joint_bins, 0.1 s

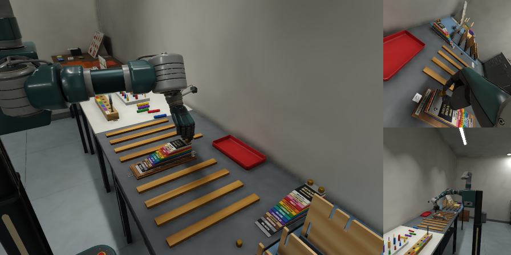R joints 93 17 -116 85 -98 101 -21, 543 -98 102, -1 -1 -100, -2 -100 1, 3, tips 10 34 124, 19 58 125, 7 45 70, -10 42 62, -22 41 56. Torso joints 766. Base. Camera 119 -808 598, 47 74 -47, 85 -53 0

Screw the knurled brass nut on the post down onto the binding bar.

128 128 128 128 128 128 128 0 128 128 128 128 128 128 128 128 128 128 128 128 128 128 128 128 128 128 128
